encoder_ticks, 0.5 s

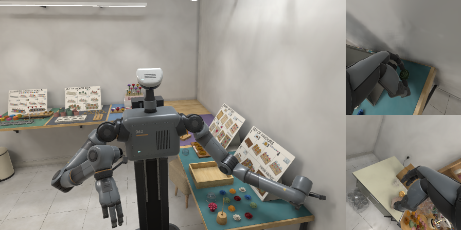R joints 18 48 -12 144 42 -101 40, 469 -190 262, -1 -1 -100, 98 21 -1, 63, tips 17 7 124, 27 86 125, 6 86 125, -13 40 66. L joints 20 34 28 56 -17 -102 105, 370 701 28, 0 -1 -100, 80 -60 0, 16, tips 18 -23 107, 26 -67 109, 6 -44 69, -13 -41 61. Torso joints 696. Base. Camera 1108 -110 871, -92 20 -35, 21 98 -1
2252,2592,1906,3684,2524,904,2503,63,17,7,124,27,86,125,6,86,125,-13,40,66,2270,2430,2369,2689,1860,883,3242,16,18,-23,107,26,-67,109,6,-44,69,-13,-41,61,696,0,0,2048

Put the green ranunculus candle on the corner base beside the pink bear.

2251,2592,1906,3684,2524,904,2503,63,17,7,124,27,87,125,6,86,125,-13,40,66,2172,2389,2355,2954,1860,840,3057,14,18,-24,107,25,-64,108,6,-44,70,-13,-41,61,696,0,0,2048
